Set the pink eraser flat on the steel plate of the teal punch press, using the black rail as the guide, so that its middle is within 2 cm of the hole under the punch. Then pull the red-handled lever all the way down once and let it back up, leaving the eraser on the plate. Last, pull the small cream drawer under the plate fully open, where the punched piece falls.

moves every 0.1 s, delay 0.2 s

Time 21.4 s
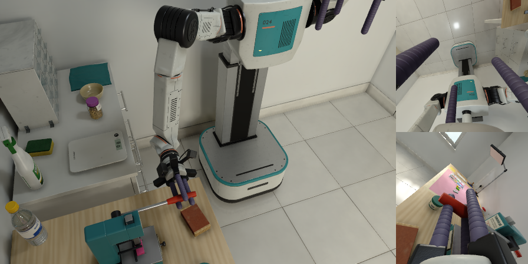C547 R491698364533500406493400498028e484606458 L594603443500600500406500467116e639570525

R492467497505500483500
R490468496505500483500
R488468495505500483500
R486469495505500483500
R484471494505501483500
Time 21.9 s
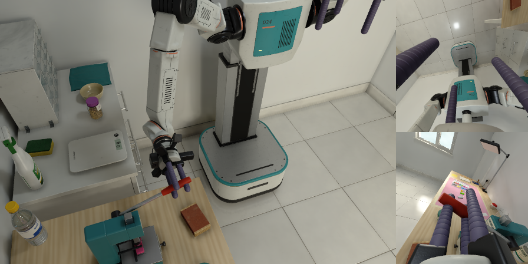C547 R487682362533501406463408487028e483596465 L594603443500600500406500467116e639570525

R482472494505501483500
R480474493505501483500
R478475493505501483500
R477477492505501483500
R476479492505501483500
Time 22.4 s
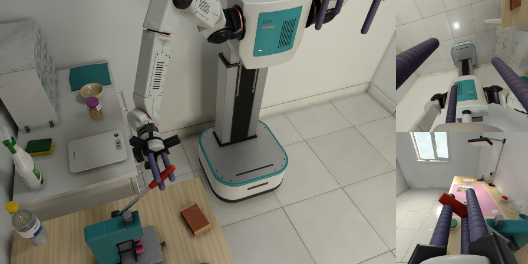C547 R476666358533500406432431476028e481588474 L594603443500600500406500467116e639570525

R474481491505501483500
R473483491505501483500
R472486491505501483500e488508500
R472488490505501483500e487510498
R471490490505501483500
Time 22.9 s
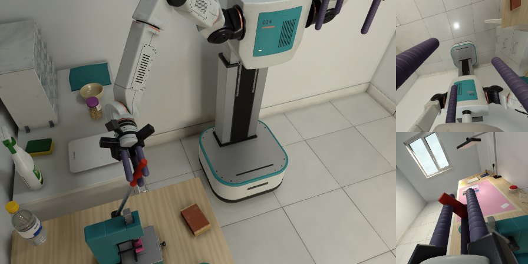C547 R461656353534500406413461469028e477589476 L594603442500600500406500467116e639570525

R471493490505501483500
R470495490505501483500
R471497490505501484500
R472500491505501485500
R474501491505502485500
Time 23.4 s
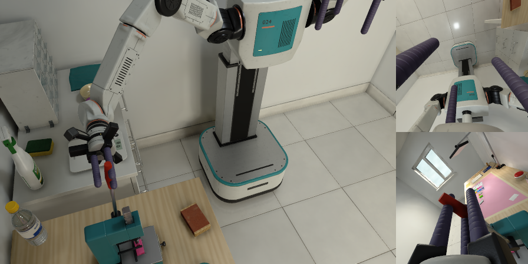C547 R444653347534500406406496466028e471596473 L594603442500600500406500467116e639570525

R478502493504502487500
R482503495503501490540
R490502498501501494540
R497500500500501498540
R501497501499501501534
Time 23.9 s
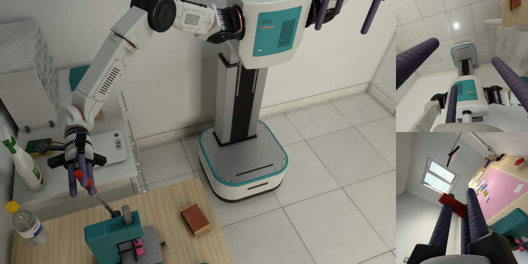C547 R433654344534500406408519467038e467604470 L594603442500600500406500467116e640570525

hold
hold
hold
hold
R501498502
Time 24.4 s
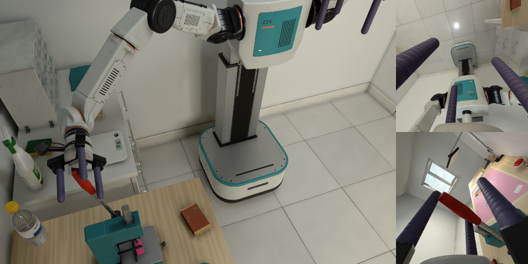C547 R433654343533499406407519468084e467604470 L594603442500600500406500467116e640570525

hold
hold
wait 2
R494499515500500499500
R487500531501500499500e490492514
R485501543502500501500e491486519
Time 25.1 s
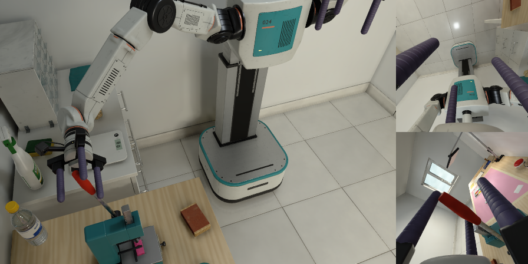C547 R433654344533499406407519468084e466603471 L594603442500600500406500467116e640570525

R489503547505500503500e499482517
R505508537510499506500
R521512523514499509500
R528514516516499510500
R529514515517499510500
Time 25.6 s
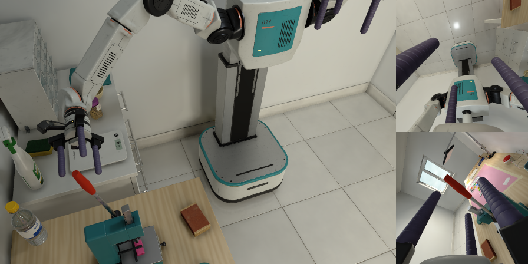C547 R430658365532512406406517470084e472591478 L594603443500600500406500467116e639570525

R528514515517500510500
R528514516517500510500
R528513516517499509500
R528513515517499509500
R527516513516499510500e546498490
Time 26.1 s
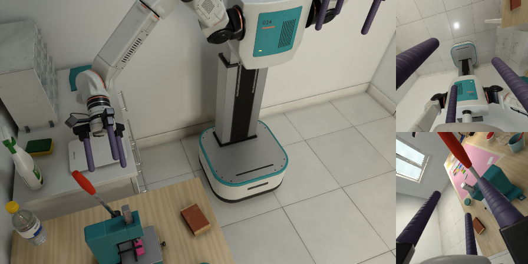C547 R444665371528543414404510474084e492582475 L594603442500600500406500467116e639570525

R526519510516500510500e545504488
R525523506517500510500
R524527502517499510500
R523531497517499509500
R522535492516500509460
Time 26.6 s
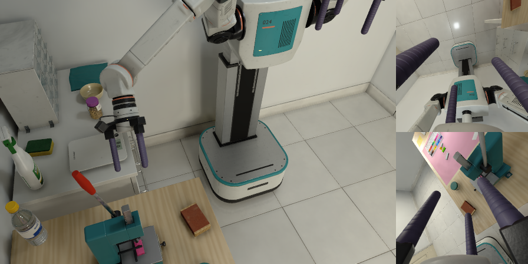C547 R458676377518572433403501475084e518582469 L594603442500600500406500467116e639570525

R520540488516500510460
R519543485516500510460
R519544483516500510460
R518544482515500509486
R518544482515499509500
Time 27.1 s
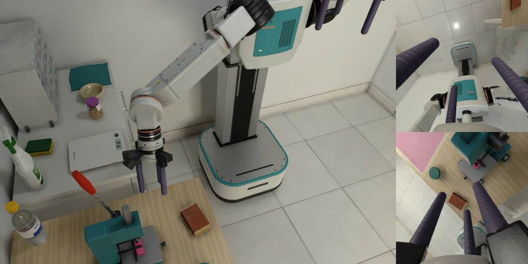C547 R470697371503591460404492473048e537601455 L594603442500600500406500467116e639570525

R517544482515499509500
R513545484512500508500
R507546487509500507500e488551486
R498545490506500504500e479544489
R491543493502500502500e476540490
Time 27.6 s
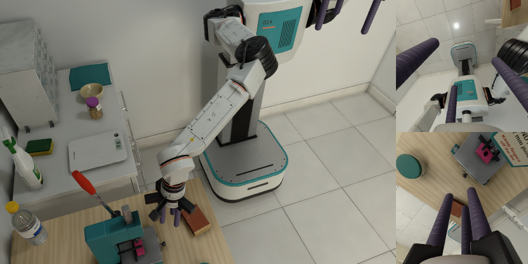C547 R479726359486599490406484469034e541637443 L594603442500600500406500467116e639570525

R488538496e479532493
R490530497
R493522498
R496515499
R498507500
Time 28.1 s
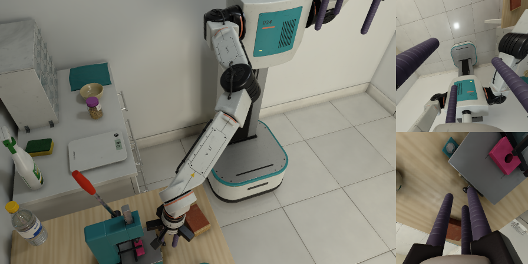C547 R474748356483598495407483468034e531653440 L594603442500600500406500467116e639570525

hold
hold
R501497502500500500481
hold
hold
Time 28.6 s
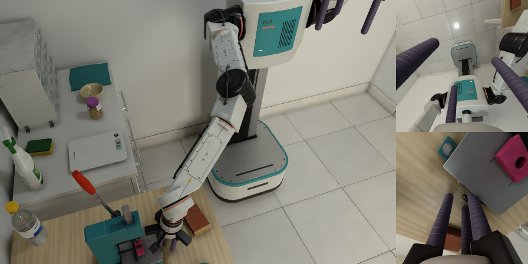C547 R473752355484598494407482468034e530655440 L594603442500600500406500467116e639570525

hold
hold
R500499501
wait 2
R510499505
R520499508
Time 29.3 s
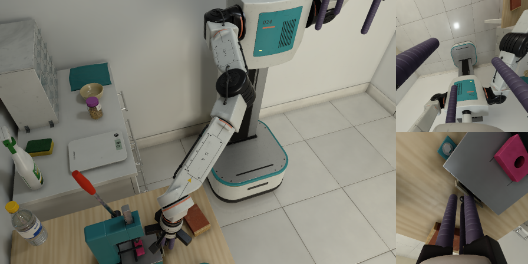C547 R473751355484598494407483468018e530655440 L594603442500600500406500467116e639570525

R525499510
R525499510
R522499509
R517499507500500500508
R510499504
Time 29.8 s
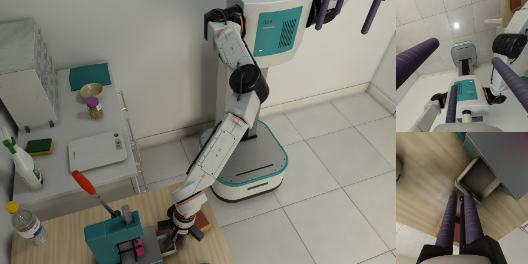C547 R484751359483598494407482468018e540652442 L594603442500600500406500467116e639570525

R504499502
hold
R500497502
R500487502
R500477501
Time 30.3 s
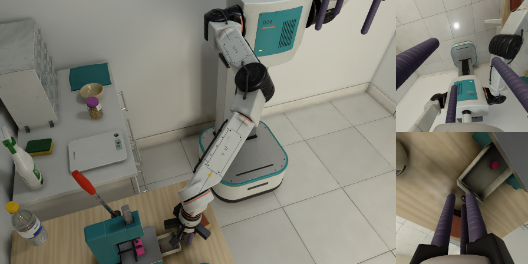C547 R487751360484598494407482468026e544651443 L594603442500600500406500467116e639570525

R496473500
R489474498500500500488e488489496
R480485494
R473497491
R476503493
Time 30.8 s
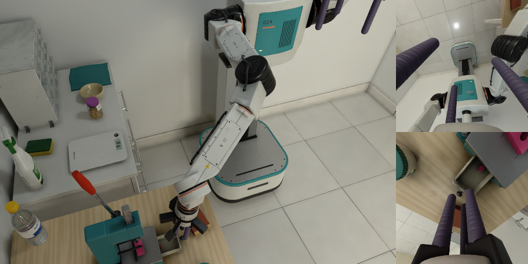C547 R482740358484598494407482468014e541645442 L594603443500600500406500467116e639570525

R484500495
R493498498
hold
hold
hold
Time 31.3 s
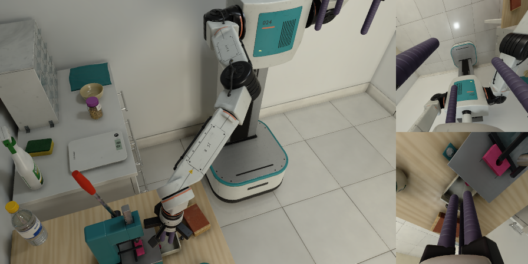C547 R474741356484598494407483468014e533648441 L594603442500600500406500467116e639570525

R503509503
R507517504
R514512506
R520502508
R519498509
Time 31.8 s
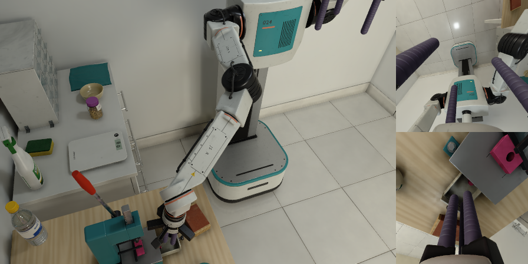C547 R477746357484598494407483468014e536650441 L594603442500600500406500467116e639570525

R514498507
hold
R504499502
hold
hold
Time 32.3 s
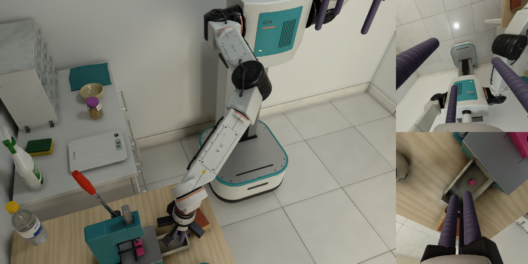C547 R483746359483598494407482468013e542649442 L594603442500600500406500467116e639570525

R501487501
R499473501500500499540e495487498
R503459504500500500540e503476502 L501499503
R507455508500500500540
R511453510500500500540
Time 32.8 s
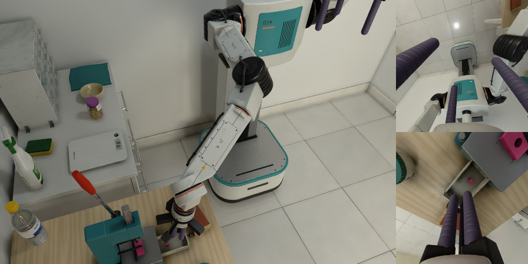C547 R483736359484598494407483468021e543641443 L594603442500600500406500467116e639570525

R511455511501500500533
R510464509 L501500501
R507476507
R503487504
hold
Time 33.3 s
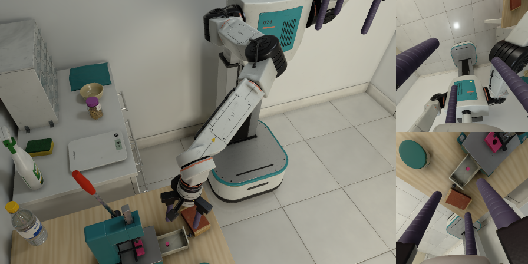C547 R488717363484599493407483468080e550630447 L594603442500600500406500467116e639570525

hold
hold
hold
hold
L501499502
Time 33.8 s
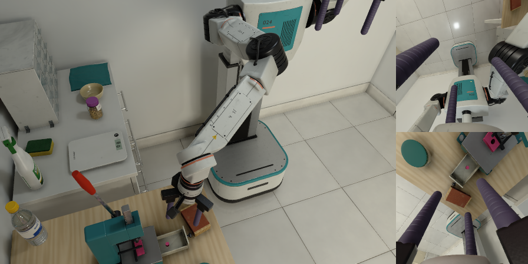C547 R488715363484599494407483468080e551628448 L594603442500600500406500467116e639570525

hold
hold
hold
hold
hold
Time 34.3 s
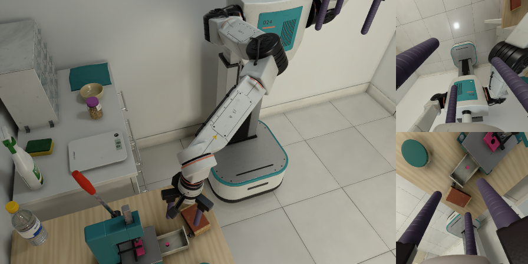C547 R489715363484599494407483468080e551628448 L594603442500600500406500467116e639570525

done
